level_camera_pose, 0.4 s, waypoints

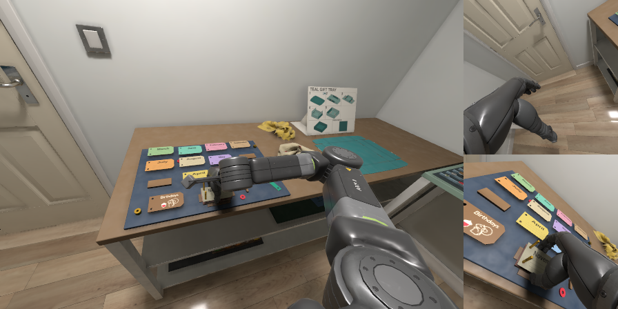R -14 438 343, -2 100 1, -29 -2 96, 53, tips 15 13 124, 24 81 125, 7 81 125, -10 43 56, -22 42 51. L -554 182 -104, 0 100 0, 61 0 -80, 96, tips 15 12 123, 21 -106 124, 4 -106 125, -13 -107 122, -28 -104 102. Base. Head -38 30. Camera 470, 7 61 79, 99 -11 0
R496610336498600501471498596053t500500500i500500500m500500500r500500500l500500500 L361545224500600500561500420096t500500500i500500500m500500500r500500500l500500500 B500500500 E500500

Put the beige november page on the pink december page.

R496610336499600501471498596039t501510499i500496499m499496499 L362545224 E504501
